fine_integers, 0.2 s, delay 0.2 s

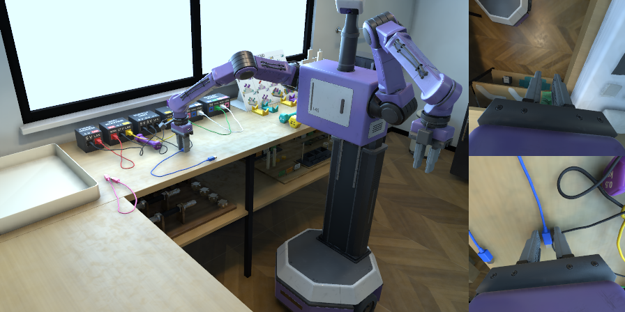R 486 -489 17, -6 0 -100, 8 -100 0, 29. L 330 486 276, 0 0 -100, 0 100 0, 24. Base. Camera 1365 920 801, -57 -69 -45, -77 64 0
48628,-48944,1654,31366,1240,-899,2914,33014,48601,27638,-37,-31376,45,2374,0,0,0

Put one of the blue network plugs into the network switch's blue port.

48617,-48934,1650,31372,1103,-897,14,32984,48617,27635,-36,-31380,42,2374,9,0,-1
